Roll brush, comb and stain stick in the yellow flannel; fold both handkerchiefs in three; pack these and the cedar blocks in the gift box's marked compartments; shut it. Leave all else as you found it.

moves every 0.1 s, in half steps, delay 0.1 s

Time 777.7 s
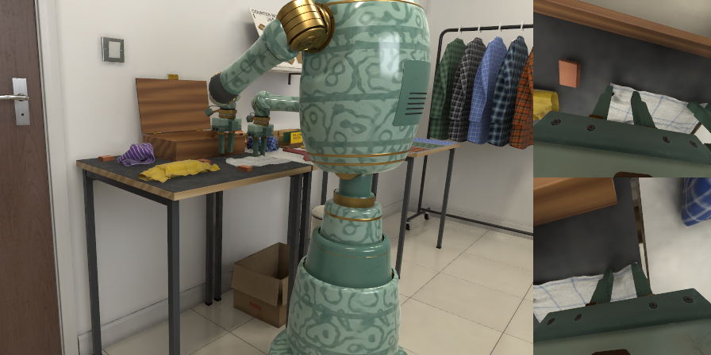C512 R494568673498600503567500575030e567509665 L462560640497600502567500574033e467499566

hold
R502502499500500500497
hold
R501504497500500500497
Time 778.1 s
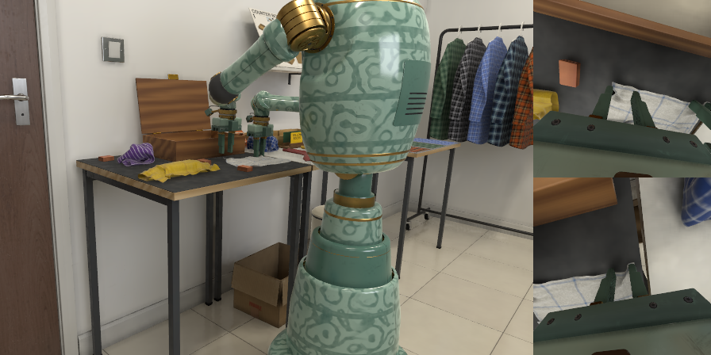C512 R494568673498600502567500575024e567509665 L462560640497600502567500574033e467499566

hold
R502504499500500500497
hold
R502504499500500500497
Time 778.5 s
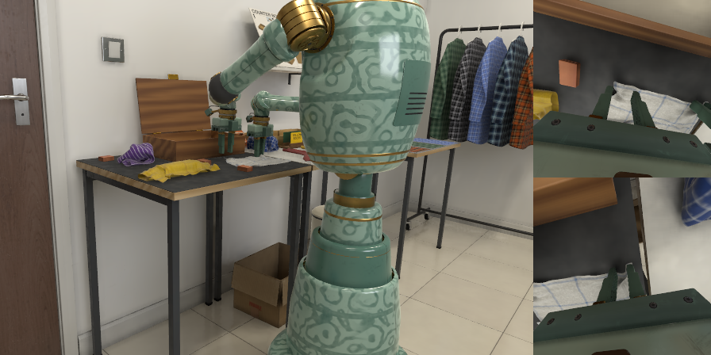C512 R494568673498600503567500575018e567509665 L462560640497600502567500574033e467499566

hold
R502504499500500500497
hold
R500502500500500500497
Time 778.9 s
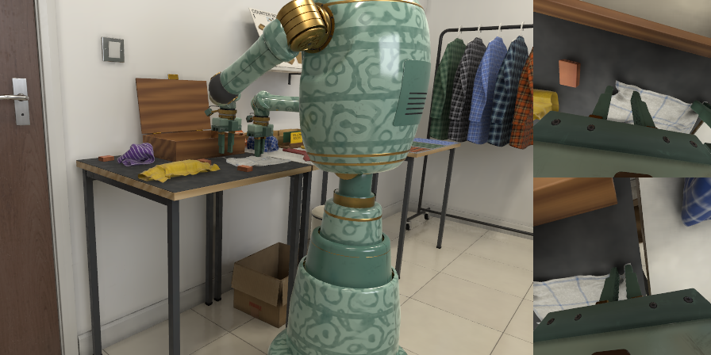C512 R494568673498600502566500575012e567509665 L462560640497600502567500574033e467499566

hold
R502504499500500500497
hold
hold
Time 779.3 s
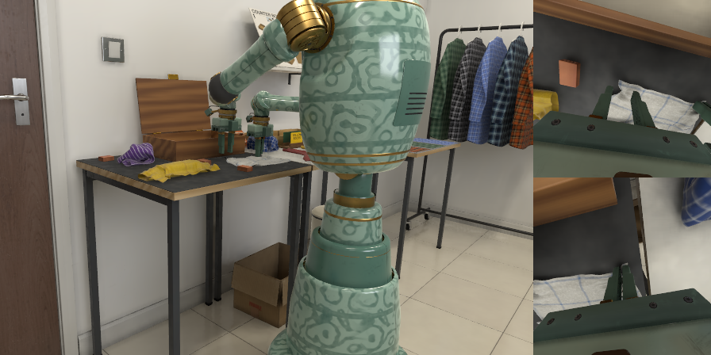C512 R494568673498600502566500575004e567509665 L462560640497600502567500574033e467499566

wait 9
R501502497500500500497
hold
R502504499
hold
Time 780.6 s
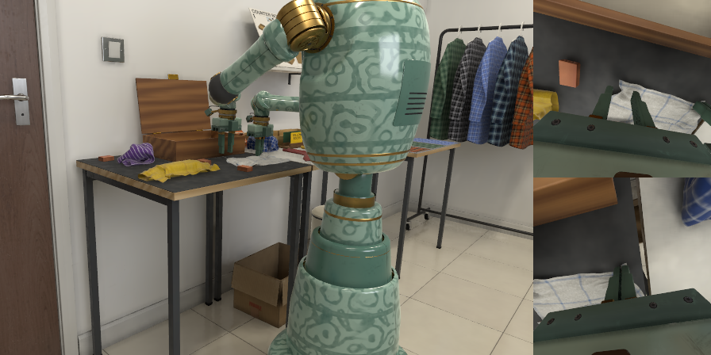C512 R494568673498600502566500575002e567509665 L462560640497600502567500574033e467499566

hold
R502504499500500500504
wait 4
R502500499498502504500 L503506508500502500500
R502496499494504509500 L505514516500506500500
R500494500493504511500 L505518518498508501500
R499494498493502511500 L503518517500506500500
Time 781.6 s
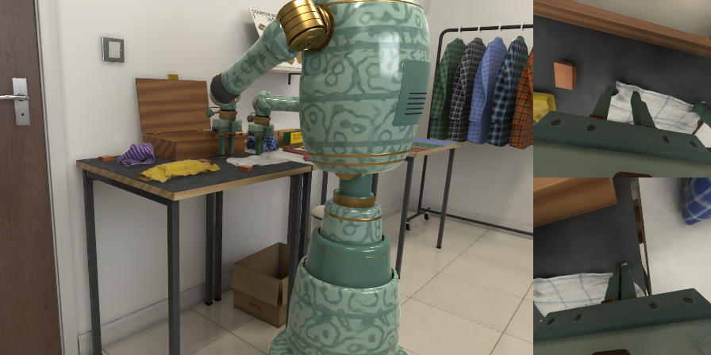C512 R494568672494600500568504574002e569510665 L463561642498600502568500573033e469499568

R498496497493502511500 L504520510
R498496497492502510500 L502522503501502502500
R500496496496502505500 L501514502
R499498498 L500504500500500500500
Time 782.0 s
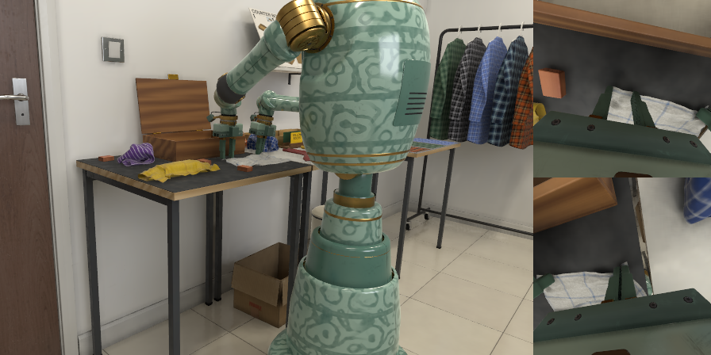C512 R493567672486599495568513572002e573511666 L463566644497600502571500571033e472499572

hold
hold
hold
L502500499
L502504499
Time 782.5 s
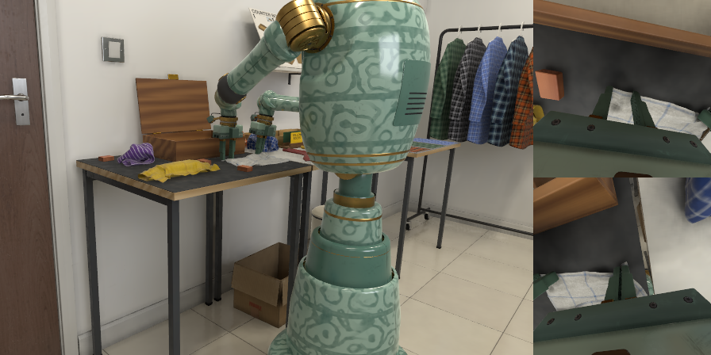C512 R493567672486599495568514572002e573511666 L463567644497600502571500571033e473500572

L500506500
L500504500
L500504500
hold
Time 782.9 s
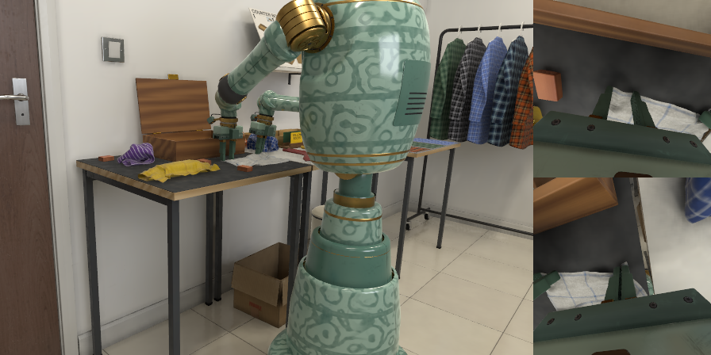C512 R493567672486599495568514572002e573511666 L463568644497600502571500571033e473500572

hold
R497500495
R494500490 L501504497
R491500489
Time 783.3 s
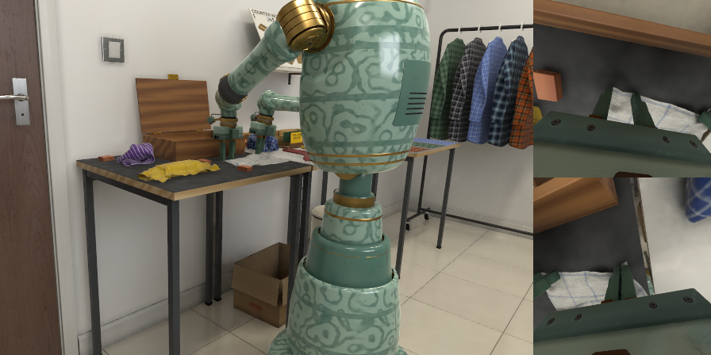C512 R493567672486599495568514572002e573511666 L463568644498600502571500571033e473500573

R492500491
hold
R499498498
hold
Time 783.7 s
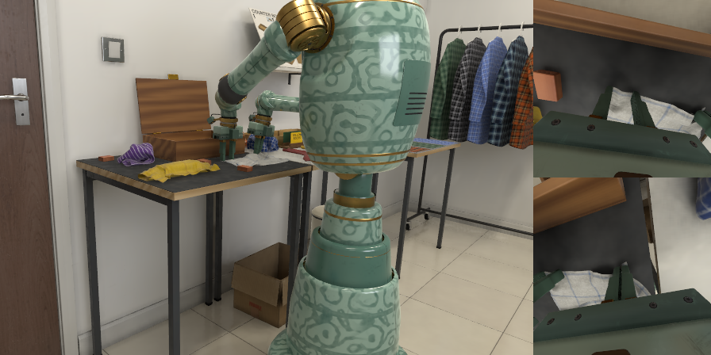C512 R491567670486599495568514572002e572511665 L463568644497600502571500571033e473500572

hold
L499504498500500500497
hold
L501506497500500500497
hold
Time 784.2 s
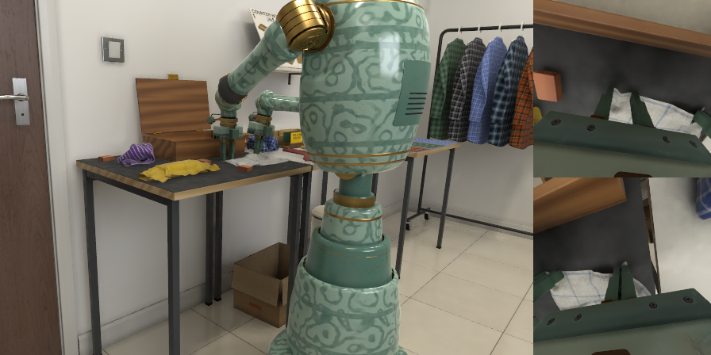C512 R491567670486599495568514572002e572511665 L463568644498600502571500571030e473500572

L501504497498500501497
hold
L499504498500500500497
hold
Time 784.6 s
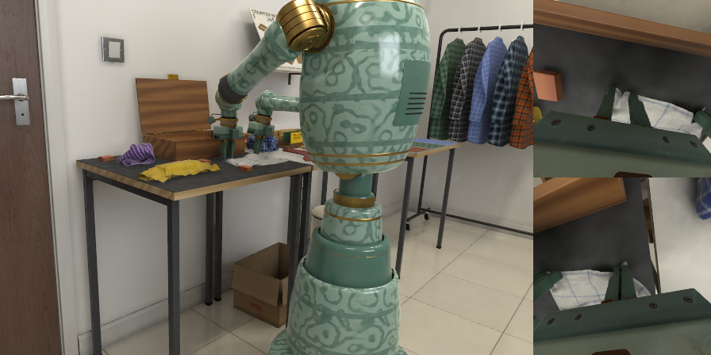C512 R491567670486599495568514572002e572511665 L463568644497600502571501571024e473500573

L501504497500500500497
hold
L501504497500500500497
hold
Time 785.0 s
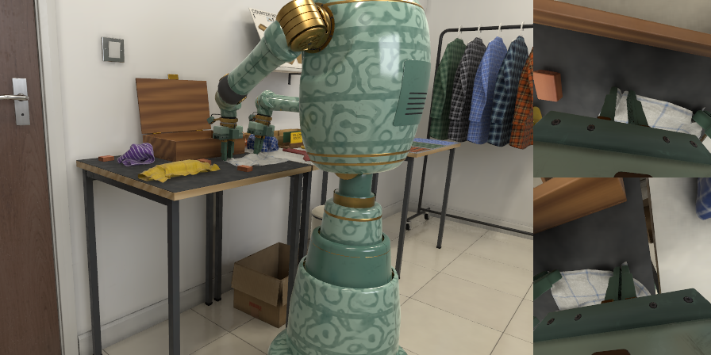C512 R491567670486599495568514572002e572511665 L463568644498600502571500571018e473500572

L499506498498500501497
hold
L501504497500500500497
hold
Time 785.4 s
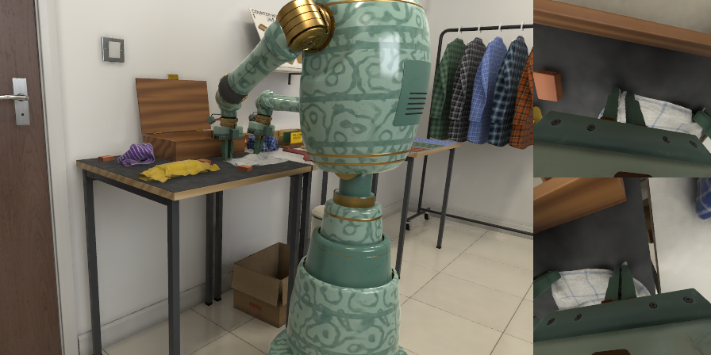C512 R492567670486599495568514572002e572511665 L463568644497600502571501571013e473500573

L499504498500500500497
hold
L501504497500500500497
hold
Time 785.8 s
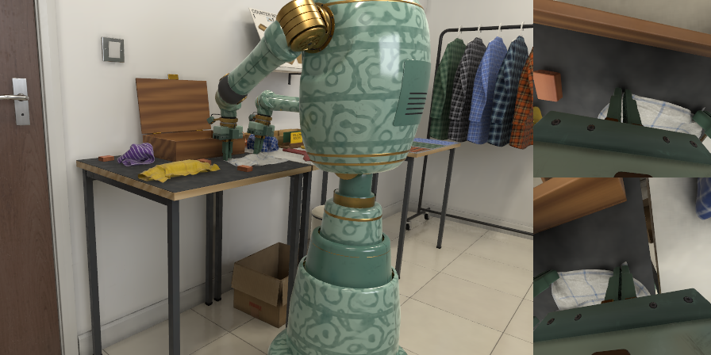C512 R491567670486599495568514572002e572511665 L463568644498600502571500571005e473500572

hold
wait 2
L499506498498500501508
hold
L501504497
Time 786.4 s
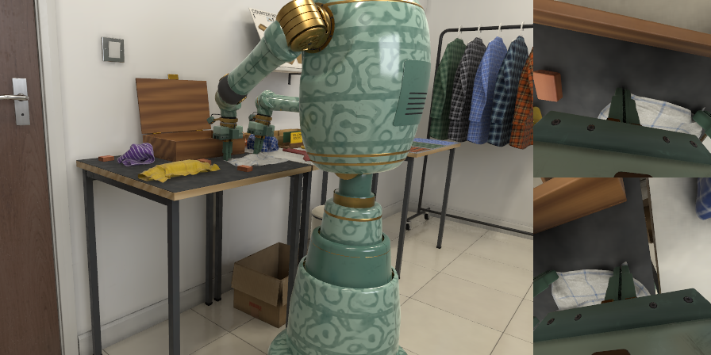C512 R491567670486599495568514572002e572511665 L463568644498600502571500571002e473500573

hold
hold
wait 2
L499506498500500500504
hold
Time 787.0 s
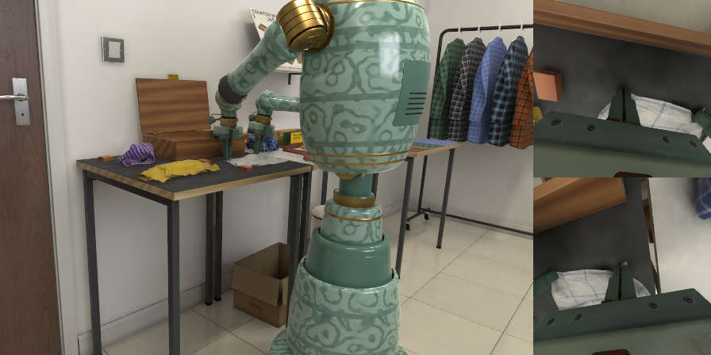C512 R491567670486599495568514572002e572511665 L463568644497600502571501571002e473500572

L501504497
hold
hold
hold
R501494497504500502500 L501498497504498502500
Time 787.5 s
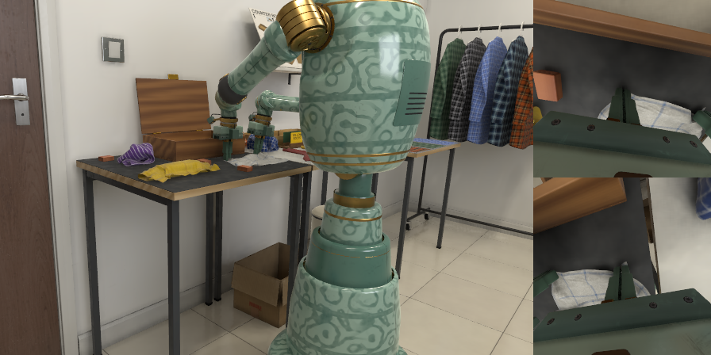C512 R491567670486599495568514572002e572511665 L463568644497600502571500571002e473500572

R502490496509500506500 L502490496510498505500
R504484495514500508500 L504476495517498508500
R506478491518500510500 L506468491519498512500
R508476490517500513500 L508468490521498515500
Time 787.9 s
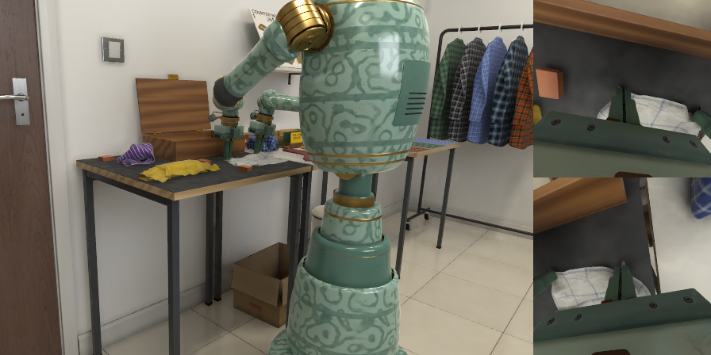C512 R492565669482598501568512572002e574512666 L463565644493599509570498572002e469502567

R509478492516500514500 L511472488520500516500
R509478492515500516500 L515472486518500517500
R511480488515500516500 L514474484516500518500
R513482487515500516500 L517478482516500518500
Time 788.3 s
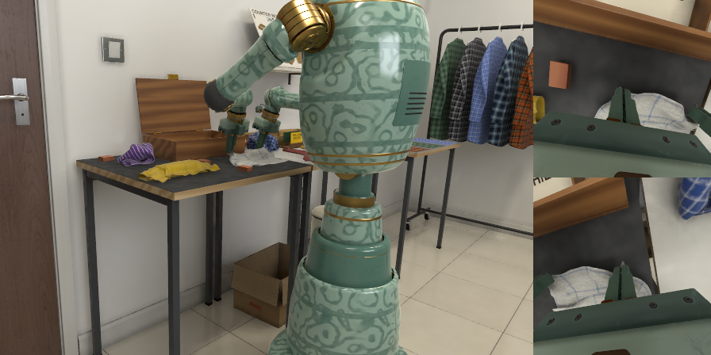C512 R493560667471595514567510574002e581513667 L466558641481595524570496572002e464505557

R515484486515502516500 L519480481516498518500
R516486485515502516500 L521482480515498516500
R518490484515500516500 L522488479514500515500
R518492484515500516500 L522492479515500516500
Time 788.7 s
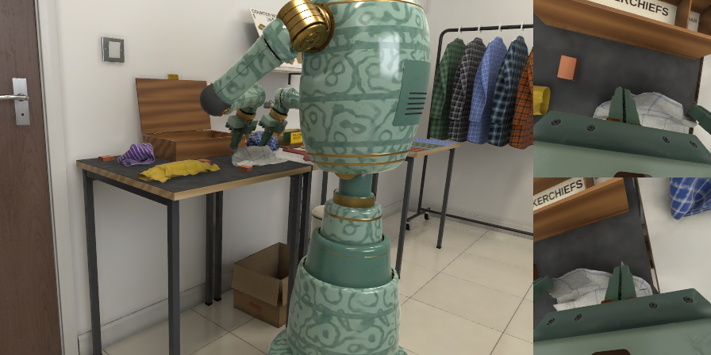C512 R497556665460588525566509574002e589516666 L470554637468588535570497572002e463508550

R518494484515502516500 L522496479515500516500
R519498481515502516500 L522498479515500516500
R520504483515502516500 L521506477513500518500
R518508484513502518500 L522510479513498518500
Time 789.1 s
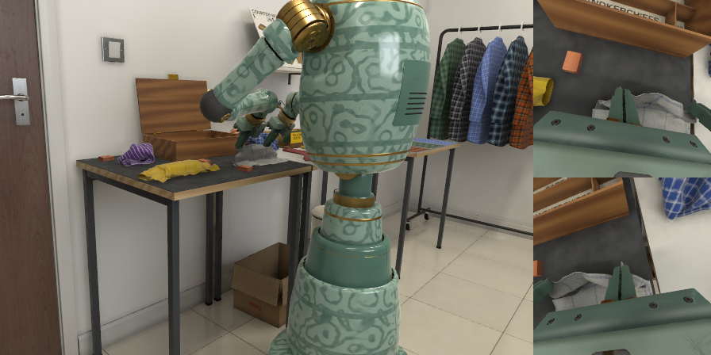C512 R501555661449579535566509575002e597518664 L475553632457578545570497571002e464512544

R515510483513500518500 L521510480514498515500
R515512486514500515500 L521514480513500513500
R515516486514502515500 L519520481513500513500
R513518487511502514500 L515522483513500513500
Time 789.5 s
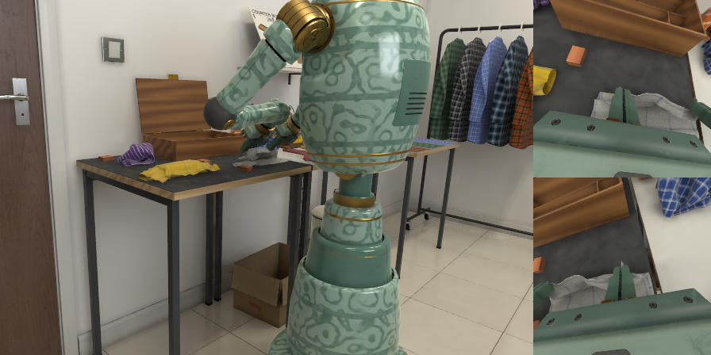C512 R504558658440568543565509575002e605520661 L479555628448568552570498572002e467517539

R512520490511500514500 L515524486510500512500
R511520491509500511500 L511524488508500509500
R507518493506500506500 L509522492506500506500
R504514495 L506518494502500503500
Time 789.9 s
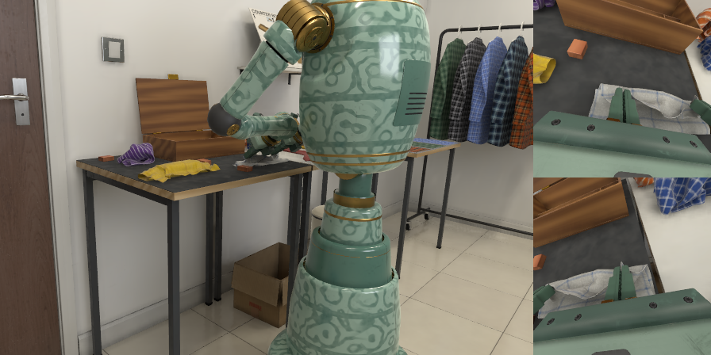C512 R507562655434557549565509576002e609522657 L482560625442558557570498572002e470520536

R503510498501500502500 L502512496501500502500
R502506499501500502500 L502506499501500502500
hold
hold
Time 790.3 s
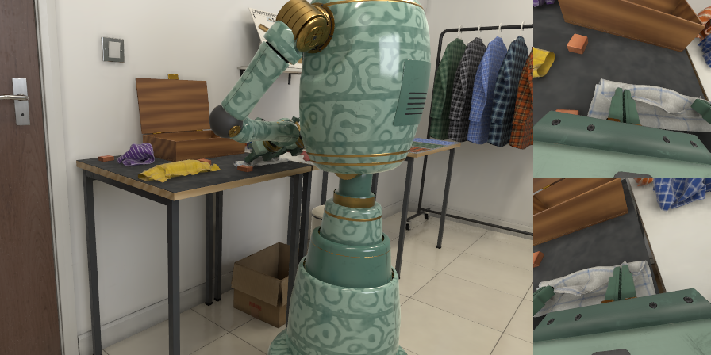C512 R508565654433555550564509576002e610523656 L483563624441556558570498572002e472521536

hold
R508498497 L503498493499500498500
R513498494499500498500 L507498489
R516500492498500497500 L509500487498500497500
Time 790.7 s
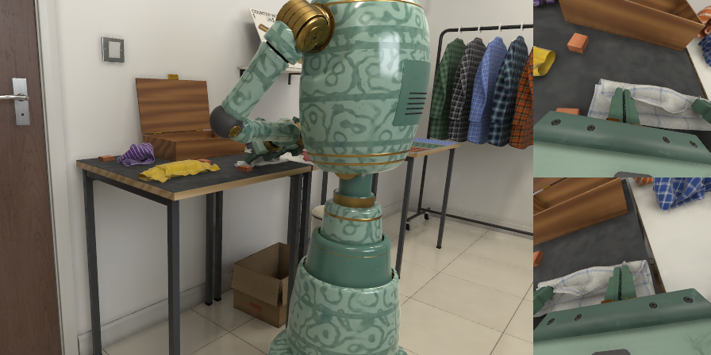C512 R509564654433556550564509576002e611523656 L484563623442557558570498572002e472521536

R516502492497500495500 L509502487496500498500
R515500493495500496500 L509502487495500496500
R513500494496500498500 L507502489
R508500495499500498500 L505502492499500498500
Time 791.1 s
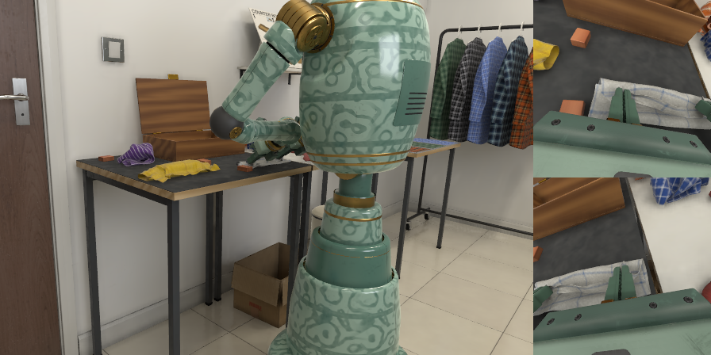C512 R512565652435559548564509576002e613522656 L486564621443560557570498572002e472522534

L502500496
hold
hold
R498494501501500502500 L498492501501500502500
R497486502502500503500 L497484502502500503500
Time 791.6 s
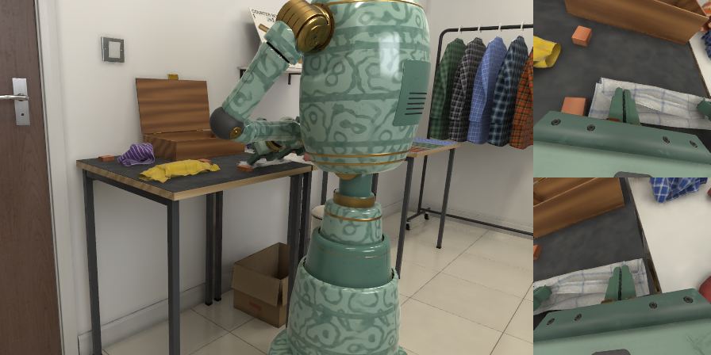C512 R513565652435559548565509576002e613522656 L486564620443560557570498572002e472522533

R498476504506500506500 L498478504506500506500
R498470504508500509500 L498472504508500509500
R498470501509502511500 L500468500509500511500
R502470499510502512500 L502466499512500511500
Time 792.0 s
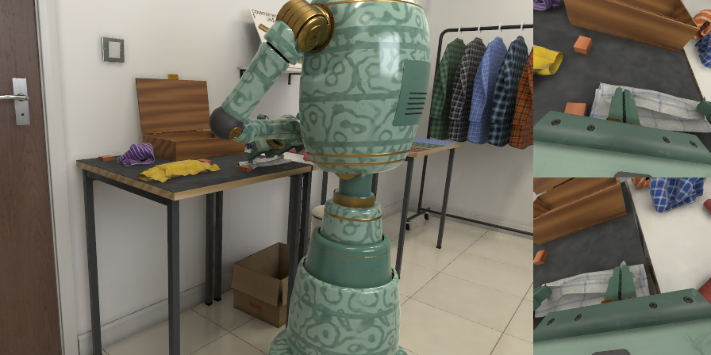C512 R512560653433555550564509576002e614522657 L485559621441555559570499572002e472522533

R505474497509500511500 L502472496511500510500
R507480493508500509500 L506480494508500509500e502500499
R506484494506500506500 L506484494504498507500e503500501
R504490495505500504500 L505488497503500505500
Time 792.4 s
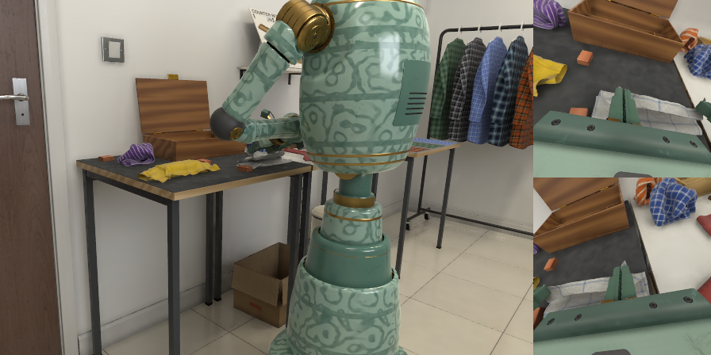C512 R513555652429546554564509576002e616522656 L486553620437546562570499571002e472522532

R503496498 L503496498
hold
hold
R504490495502500503500 L504490495504498502500
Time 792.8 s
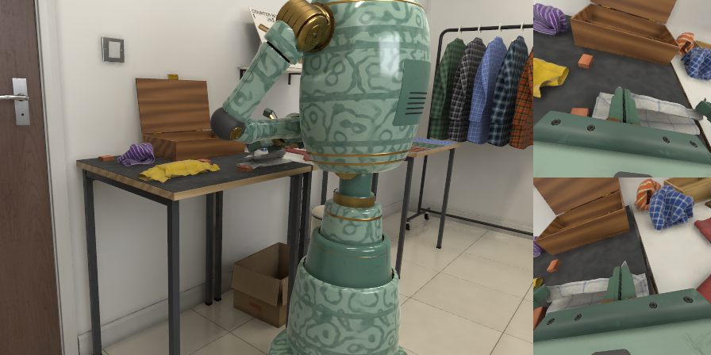C512 R514553651428543555564508577002e617522655 L487552619436544563570499571002e473522532

R509480492504500507500 L506480491505498504500
R512476493504502507500 L508476490506500506500
R510478494506502506500 L506478491507500507500
R505486497505500504500 L503486493
